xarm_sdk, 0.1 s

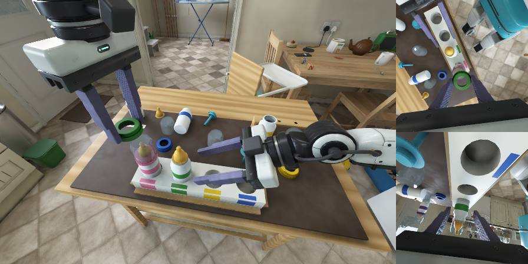R 364 -9 968, 14 84 -52, -99 12 -6, 70. L 382 148 1089, 0 1 -100, -90 43 1, 55. Base. Head 0 46. Camera 151 0 1309, 70 0 -72, 0 -100 0
right.set_servo_cartesian([364.2, -9.4, 967.9, -173.2, 58.2, -91.2])
right.set_gripper_position(463)
left.set_servo_cartesian([382.2, 148.1, 1089.3, 179.6, 0.4, -115.5])
left.set_gripper_position(368)
base.move(0.0, 0.0, 0.0)
head.move(0.1, 45.7)

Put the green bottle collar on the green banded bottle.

right.set_servo_cartesian([365.1, -9.3, 961.8, -179.0, 61.7, -98.1])
right.set_gripper_position(483)
left.set_servo_cartesian([377.5, 92.2, 1089.0, 179.7, -0.1, -109.5])
left.set_gripper_position(266)
base.move(0.1, 0.0, 0.0)
